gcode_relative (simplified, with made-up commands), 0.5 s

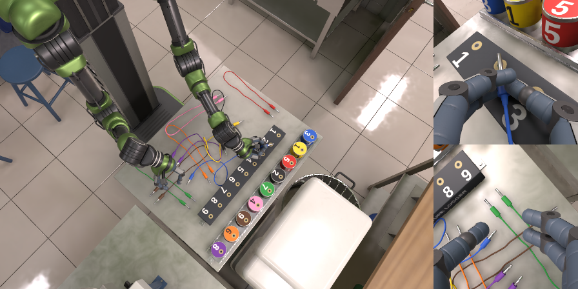R 560 -274 184, 38 -18 -91, -56 -82 -7, 35, tips 0 -27 146, 12 26 146, -12 26 146. L 724 123 60, 43 70 -57, 66 -67 -34, 0, tips 0 7 143, 12 2 142, -12 -13 147. Base. Camera 855 -362 1369, -21 26 -94, 76 65 1

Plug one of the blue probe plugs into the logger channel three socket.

T1 G91 G1 X0.3 Y0.1 Z-0.2
T2 G91 G1 X0.1 Y0.9 Z18.1 A-11.6 B3.3 C3.4 S0.0
T2 M100 (thumb) 0.0 3.7 2.7
T2 M100 (index) 0.0 -2.4 1.6
T2 M100 (middle) 0.0 -1.5 1.1
